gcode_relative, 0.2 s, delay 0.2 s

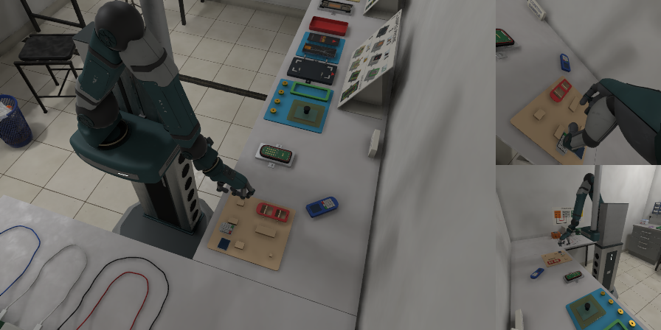R 40 414 901, 5 1 -100, -9 100 1, 27, tips 16 18 107, 17 76 108, 6 43 74. Base. Camera 588 671 1863, -56 -22 -80, -38 92 1

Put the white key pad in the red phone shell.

M100 (base) 14.7 0.0 -0.4
